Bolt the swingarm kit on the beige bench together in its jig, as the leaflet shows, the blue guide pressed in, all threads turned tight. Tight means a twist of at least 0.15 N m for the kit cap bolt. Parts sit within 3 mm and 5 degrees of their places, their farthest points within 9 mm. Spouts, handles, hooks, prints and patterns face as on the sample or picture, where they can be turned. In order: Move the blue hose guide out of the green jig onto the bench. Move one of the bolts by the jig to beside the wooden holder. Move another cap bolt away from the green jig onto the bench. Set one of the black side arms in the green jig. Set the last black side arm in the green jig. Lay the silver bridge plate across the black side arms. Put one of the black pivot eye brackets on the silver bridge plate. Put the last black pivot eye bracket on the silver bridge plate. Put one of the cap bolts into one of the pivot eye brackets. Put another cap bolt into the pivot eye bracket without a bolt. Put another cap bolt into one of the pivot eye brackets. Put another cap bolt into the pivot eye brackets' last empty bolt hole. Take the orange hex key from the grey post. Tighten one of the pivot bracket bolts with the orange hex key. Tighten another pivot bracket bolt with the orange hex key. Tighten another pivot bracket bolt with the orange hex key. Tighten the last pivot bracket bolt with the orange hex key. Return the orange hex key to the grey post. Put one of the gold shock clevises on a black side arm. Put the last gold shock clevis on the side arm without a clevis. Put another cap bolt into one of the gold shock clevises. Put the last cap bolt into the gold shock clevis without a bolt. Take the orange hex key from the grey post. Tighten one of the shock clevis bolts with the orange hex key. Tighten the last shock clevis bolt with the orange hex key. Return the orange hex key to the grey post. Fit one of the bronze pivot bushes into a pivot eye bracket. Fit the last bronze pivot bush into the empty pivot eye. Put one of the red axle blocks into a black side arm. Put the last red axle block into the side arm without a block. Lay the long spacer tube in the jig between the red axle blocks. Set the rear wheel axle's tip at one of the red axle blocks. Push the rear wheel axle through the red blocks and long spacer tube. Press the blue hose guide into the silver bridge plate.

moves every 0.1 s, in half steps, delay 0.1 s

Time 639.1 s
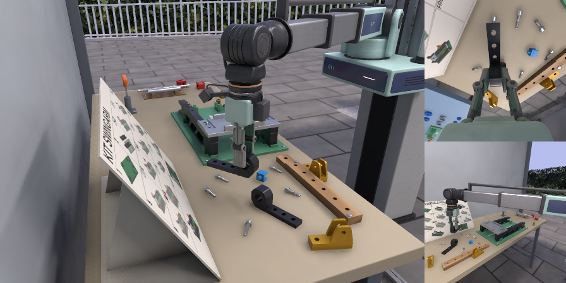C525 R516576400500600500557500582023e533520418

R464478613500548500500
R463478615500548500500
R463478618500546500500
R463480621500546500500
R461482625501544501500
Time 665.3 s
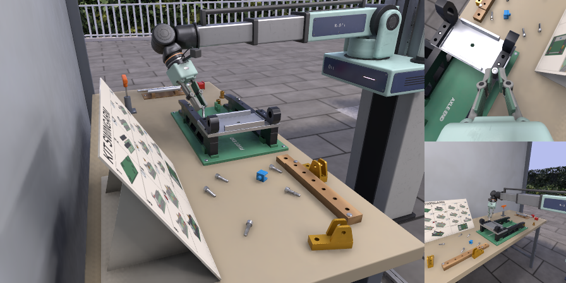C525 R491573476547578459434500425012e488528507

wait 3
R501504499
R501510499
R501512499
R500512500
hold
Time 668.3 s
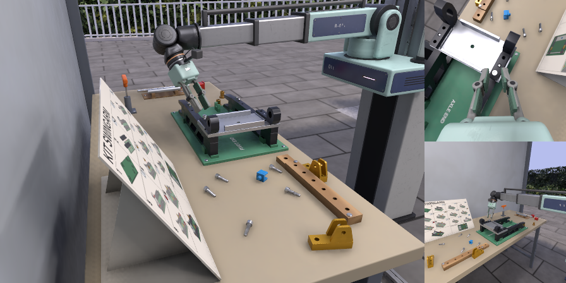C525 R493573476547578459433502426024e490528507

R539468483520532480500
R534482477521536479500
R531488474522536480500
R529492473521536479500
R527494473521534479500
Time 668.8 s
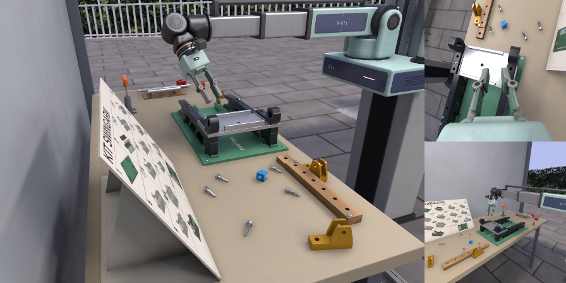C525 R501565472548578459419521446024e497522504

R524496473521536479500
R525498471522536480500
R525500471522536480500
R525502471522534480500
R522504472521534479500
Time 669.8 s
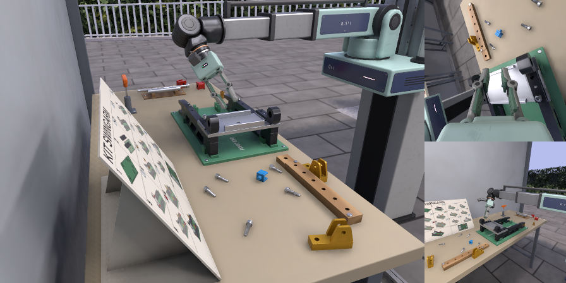C525 R512566459550576458418557505024e506523494

R522508469524534479500
R521510470524534479500
R521510470524534479500
R521510470522534480500
R522510469522536480500
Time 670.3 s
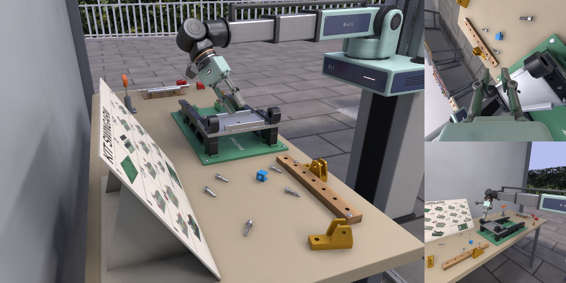C525 R516567453551575458431565532024e509525488

R521510467522536480500
R520512469524534479500
R521512467524534479500
R521512467524534479500
R521512467522534480500
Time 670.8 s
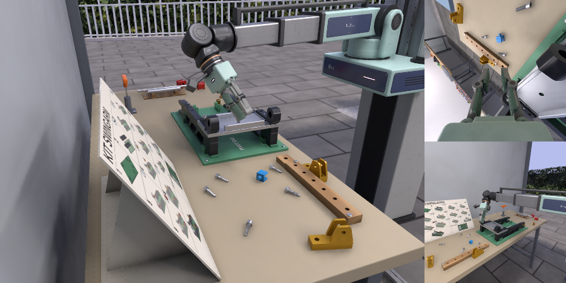C525 R521570446552574458456566561024e513527482

R520514469522534480500
R521514467524534479500
R521514467524534479500
R521516467524534479500
R521516467524534479500
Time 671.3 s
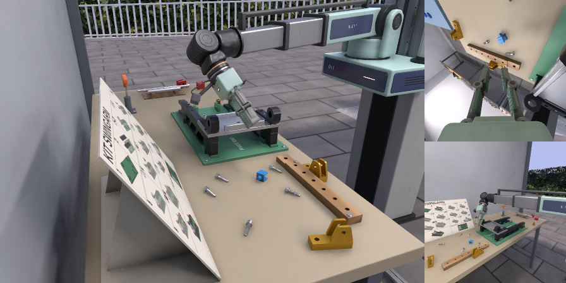C525 R525573438553573457485558580024e516530476

R521518464524532479500
R521516464524532479500
R521518464524534479500
R522518463524534479500
R522520463524534479500
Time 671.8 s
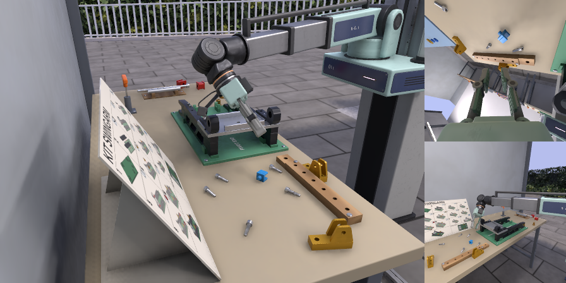C525 R530576431554572457514542590024e519534470

R522522463524532479500
R524524462525532480500
R525524460525532480500
R525526457525534480500
R528530455524534479500
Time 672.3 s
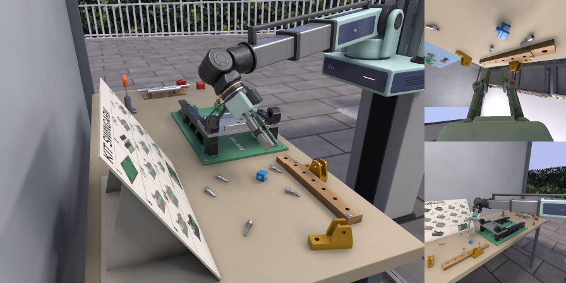C525 R535581423555572457542521588024e523538462

R532538450521530481500
R538548447518524484500
R535550453513516490500
R525546471
R513534487
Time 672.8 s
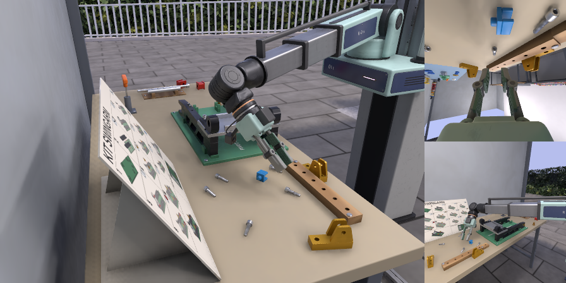C525 R542590412556571457561501579024e529546453

hold
hold
hold
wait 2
R501514501
R501526501500502500500
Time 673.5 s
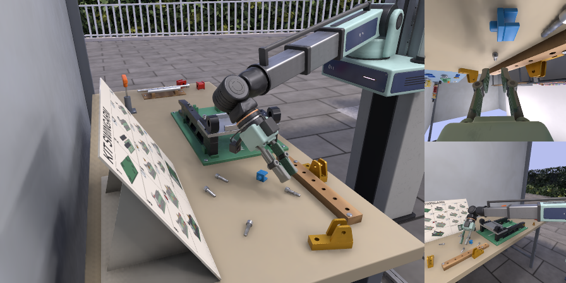C525 R543594410555571456562500579024e530550452

R501538501
R500538500
R500534500
R500526500
R500516500
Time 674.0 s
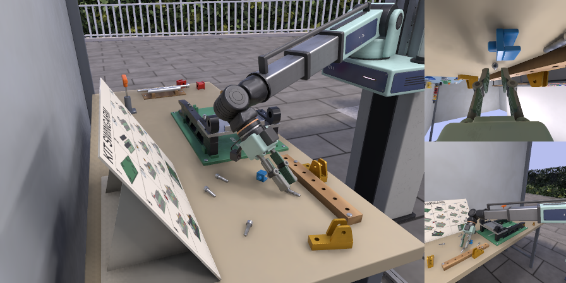C525 R544601410555571456562500578024e530556452

hold
hold
hold
R500500500500500500476
hold
hold
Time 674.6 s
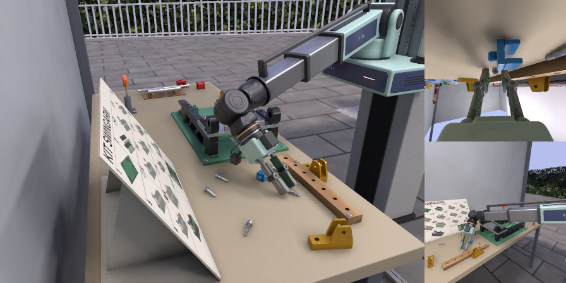C525 R544603410555571456562500578024e530558452

hold
hold
hold
R500498500
R499482501
R496464504501500501500
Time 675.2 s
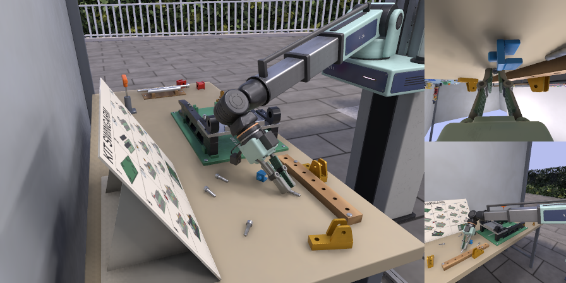C525 R544603410555571456562500578012e530558452

R487446518509500511500
R480440534517500520500
R476440550524500529500
R478446560527500532500
R481452562530500535500
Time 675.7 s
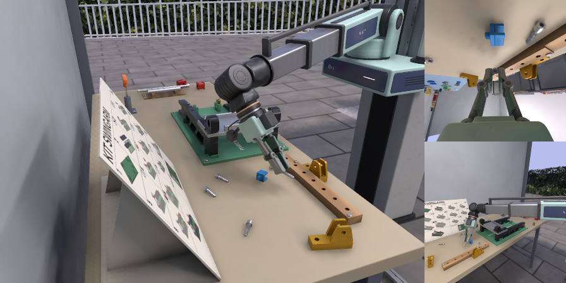C525 R540591416546581464562500578012e532544454

R481454562530502535500
R481456562529502537500
R482458564527500535500
R485458567529500534500
R485460567530500535500
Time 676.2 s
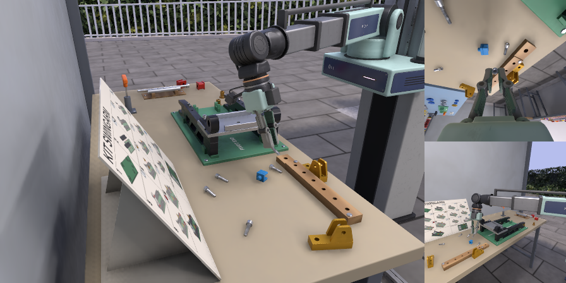C525 R536582430522596483563499578012e541528457

R485462569530502535500
R485462569529502537500
R486462571529500534500
R489464571529500534500
R491466572530500535500
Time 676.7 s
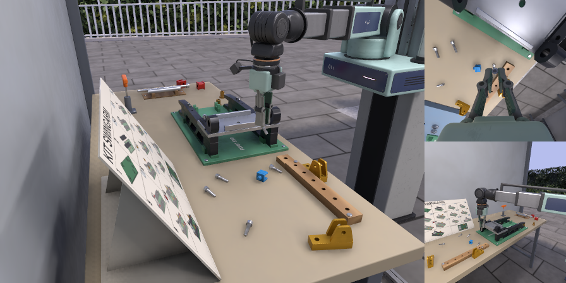C525 R533573446497600504564499577012e551518461

R491468575529502537500
R494470578529502537500
R496472581529500537500
R499474586529500537500
R504478590527500535500
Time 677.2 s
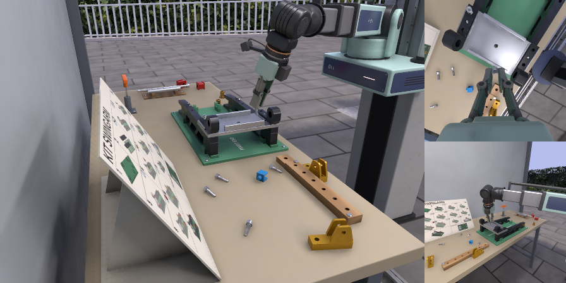C525 R532566462471592525565499576012e564516466

R514490600527502532500
R526506604523502528500
R539528592517500520500
R546542570
R539546541503500503500
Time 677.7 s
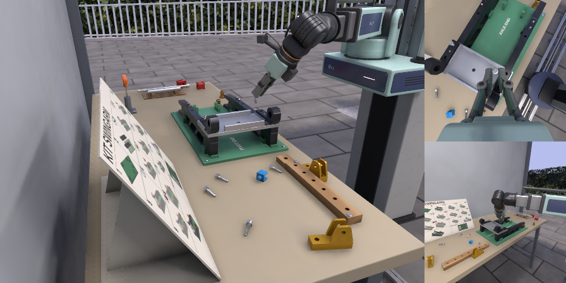C525 R537567483453578540565500576012e578522478

R524538521
R511524506
hold
hold
hold
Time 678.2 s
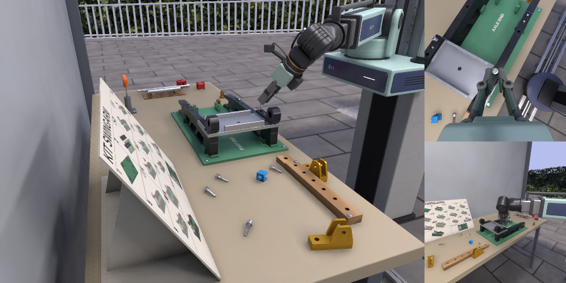C525 R541573487453578541565500576012e584528483

hold
R500506500
R500510500497500500500
R500514500
R500514500
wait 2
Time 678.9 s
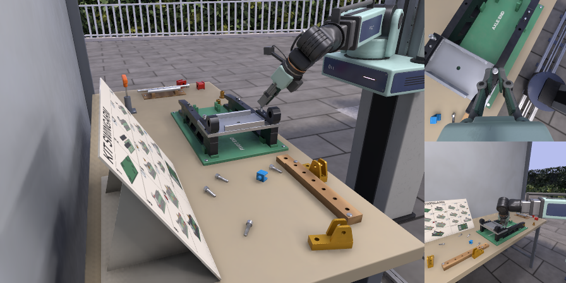C525 R541575487453579540565501576012e584529483

hold
hold
R500508500
R500516500
R500520500
R500520500
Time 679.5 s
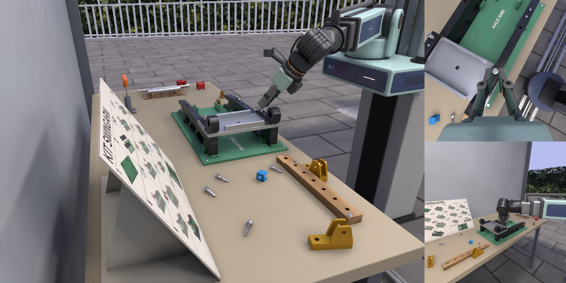C525 R541577487453579540565501576012e584531483

R500514500
hold
hold
hold
R500500500500500500513
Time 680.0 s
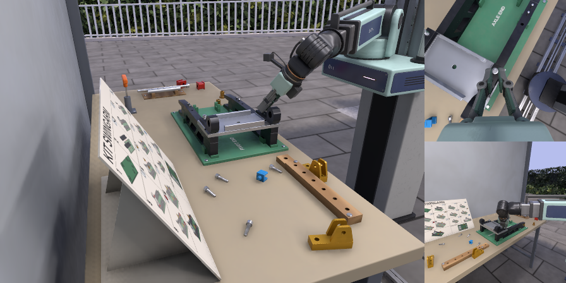C525 R541580487453579540565501576012e584533483

hold
hold
hold
R500496500
R500480500
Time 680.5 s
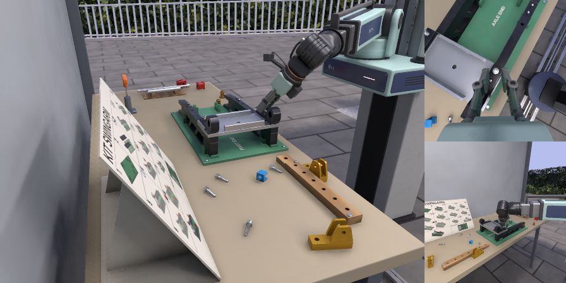C525 R541580487453579540565501576025e584533483

R499462499499500499500
R491452486493500490500
R483452472486500480500
R470462456479500470500
R466472449474500466500
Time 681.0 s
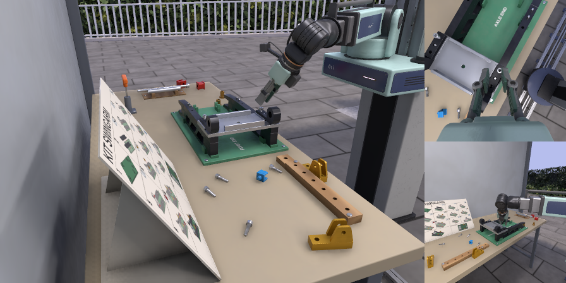C525 R539571484458584535565501576025e581525483

R463480444471498463500
R464484442471498463500
R463486441470498462500
R463488441470500462500
R463488441469500464500
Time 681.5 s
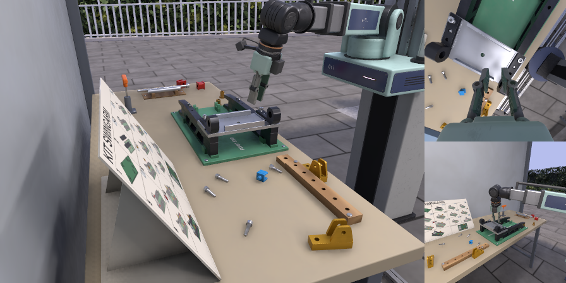C525 R532567472483597515564499576025e562515480

R463490441470500465500
R463492441470500465500
R461492440471498463500
R461492440470498462500
R460492438470498462500
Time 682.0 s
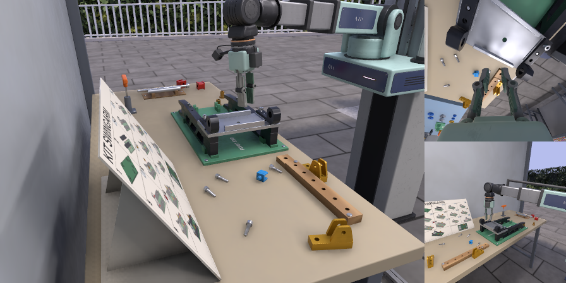C525 R523565459510599493564499577025e540511478

R460494438469500464500
R458496437470500465500
R458496434470500465500
R456496431470498465500
R453498428469498464500
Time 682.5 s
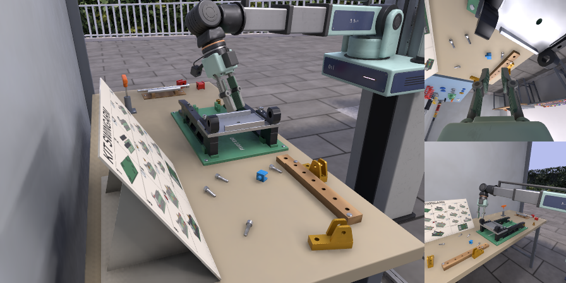C525 R514564445536589471563499577025e517514475

R450504425470498465500
R447524423476500471500
R448550427483500478500
R464584448490500487500
R483610475
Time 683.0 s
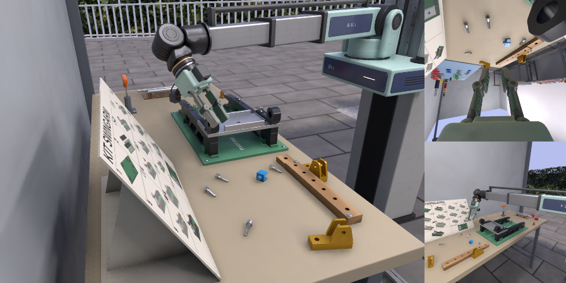C525 R503569429554572457562500578025e495526468

R497618494
R501610501
R500586500
R500560500
R500532500
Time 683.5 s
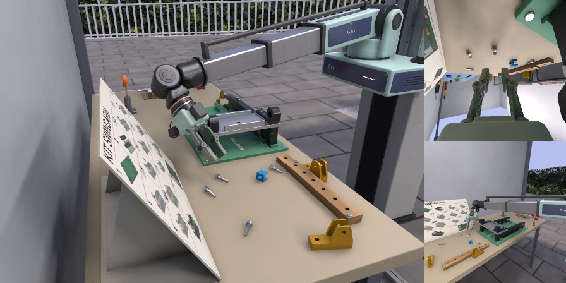C525 R502591427555570456562500578025e492547465

hold
hold
hold
R500512500500502500500
R500524500500504500500
R500536500
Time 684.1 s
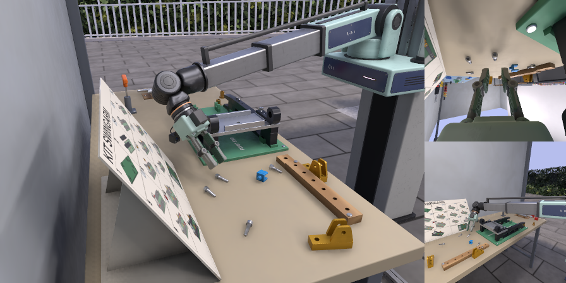C525 R502594427555571456563500578025e492551465

R500538500
R500534500
R500528500
hold
hold
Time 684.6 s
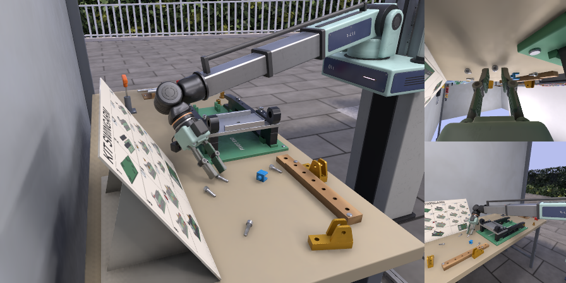C525 R502602427555571455564500577025e492557466

hold
hold
R500500500500500500475
hold
hold
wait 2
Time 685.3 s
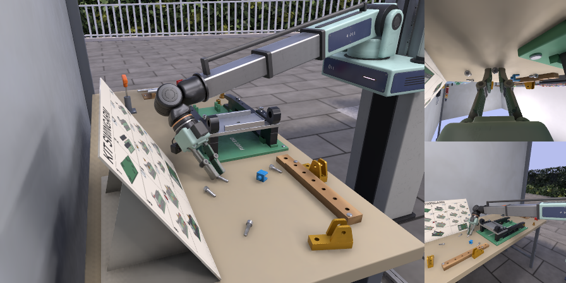C525 R502603427554571455564500577012e492558466

hold
R500490500
R500472500
R500442500
R500412500
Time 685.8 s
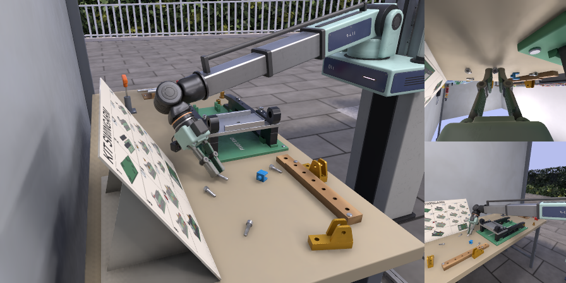C525 R502600427554571455564500577012e492557466

R501390501
R500376500
R518386510499498501500
R548412522494494506500
R571444536487486513500
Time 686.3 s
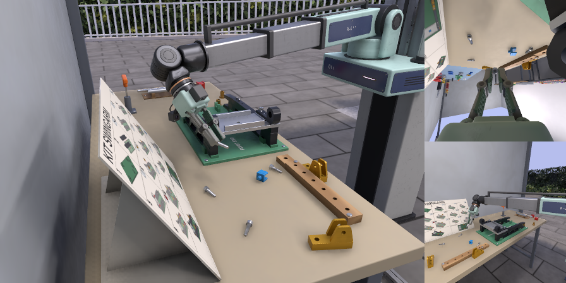C525 R503577428554571455563501577012e493537466

R574466542480480520500
R561480540478476526500
R547486538476474527500
R537490534476472527500
R529490531478472528500
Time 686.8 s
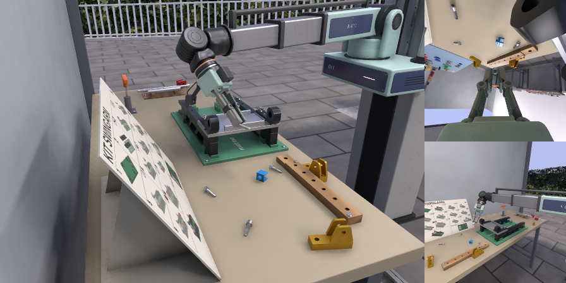C525 R517570436549573453549522585012e509528475

R521492530478472528500
R517492528479472530500
R514494525480472528500
R513494524480472528500
R510496524480472528500
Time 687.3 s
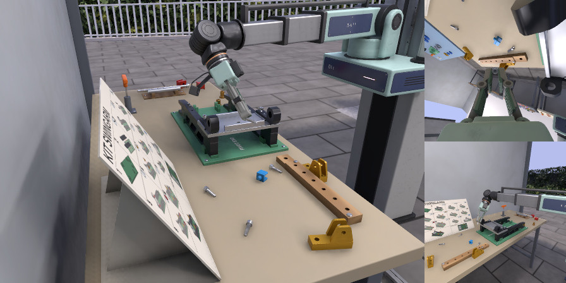C525 R522568442543575451523544587012e518525483

R509496525479472530500
R506496525480472531500
R504496524482472530500
R503496523482472530500
R502496521482472530500
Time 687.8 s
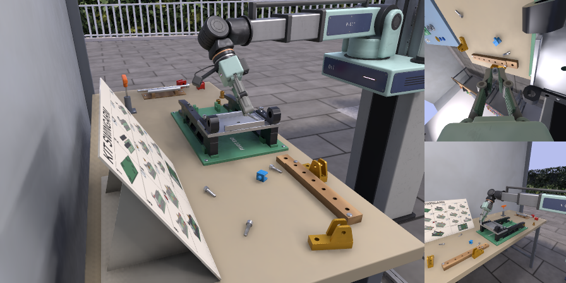C525 R523567448537577448493558581012e524524489

R500496523483472531500
R499496521483472531500
R497498520485472533500
R496498521485470533500
R496498521486470531500
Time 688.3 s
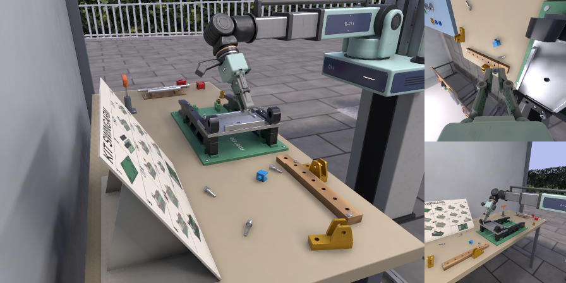C525 R523567452530578445462562569012e528523495

R493498521486470531500
R493498521486472531500
R492500520488472533500
R492500520488470533500
R490500518488470533500
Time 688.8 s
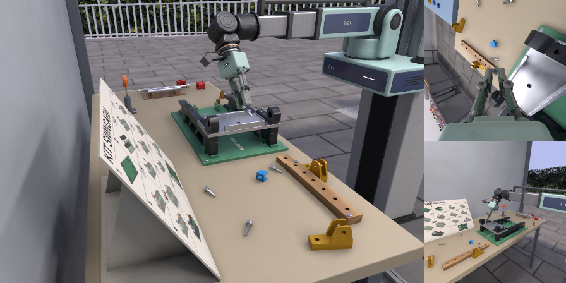C525 R522566457523579443434555551012e531522500

R489500520488470533500
R486500520489472534500
R485500519490472533500
R482502519490470533500
R480502517492470534500
